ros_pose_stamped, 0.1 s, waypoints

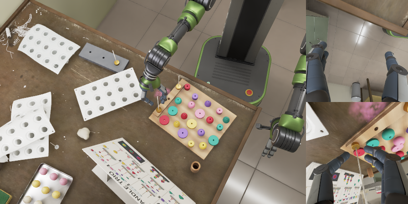R 586 -338 80, 29 31 -91, -52 85 12, 32, tips 0 -25 146, 12 24 147, -12 24 147. L 627 163 94, 0 0 -100, -100 0 0, 126, tips 0 75 145, 12 -74 147, -12 -74 147. Camera 1074 -136 1357, -35 -16 -92, -28 96 -6
right_pose: {position: {x: 0.5864, y: -0.3378, z: 0.0799}, orientation: {x: -0.255, y: 0.942, z: 0.112, w: 0.186}}
right_gripper: {position: 0.0318}
right_thumb: {thumb_x: 0.0000, thumb_y: -0.0251, thumb_z: 0.1455}
right_index: {index_x: 0.0115, index_y: 0.0236, index_z: 0.1467}
right_middle: {middle_x: -0.0115, middle_y: 0.0241, middle_z: 0.1470}
left_pose: {position: {x: 0.6272, y: 0.1632, z: 0.0938}, orientation: {x: -0.708, y: 0.706, z: 0.001, w: 0.000}}
left_gripper: {position: 0.1261}
left_thumb: {thumb_x: 0.0000, thumb_y: 0.0752, thumb_z: 0.1454}
left_index: {index_x: 0.0115, index_y: -0.0741, index_z: 0.1465}
left_middle: {middle_x: -0.0115, middle_y: -0.0741, middle_z: 0.1465}

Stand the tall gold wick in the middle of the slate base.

right_pose: {position: {x: 0.6034, y: -0.3274, z: 0.0610}, orientation: {x: -0.255, y: 0.942, z: 0.112, w: 0.186}}
right_gripper: {position: 0.0320}
right_index: {index_x: 0.0115, index_y: 0.0238, index_z: 0.1466}
right_middle: {middle_x: -0.0115, middle_y: 0.0237, middle_z: 0.1469}
left_pose: {position: {x: 0.6272, y: 0.1635, z: 0.0937}, orientation: {x: -0.707, y: 0.707, z: 0.001, w: 0.000}}
